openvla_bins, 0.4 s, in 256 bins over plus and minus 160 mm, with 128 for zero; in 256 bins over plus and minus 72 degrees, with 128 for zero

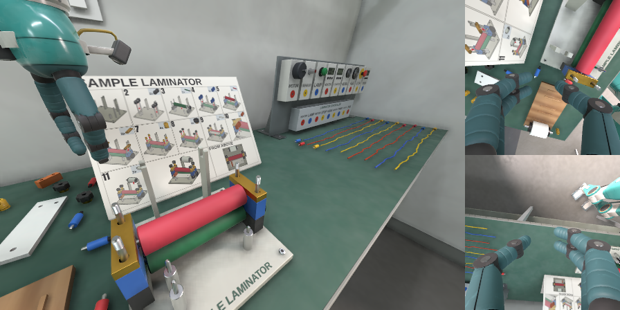R 382 -90 165, 0 90 44, -70 31 -64, 34, tips 0 -26 145, 12 25 147, -12 25 147. L -196 -13 220, 0 89 45, 79 27 -54, 33, tips 0 27 145, 12 -23 147, -12 -23 147. Base. Head 0 26. Camera 267, 0 -90 -44

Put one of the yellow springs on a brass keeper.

128 128 128 128 128 128 68 128 128 128 128 128 128 128 128 128 59 158 130 127 116 123 47 128 125 127 128 131 127 128 131 127 128 128 128 128 128
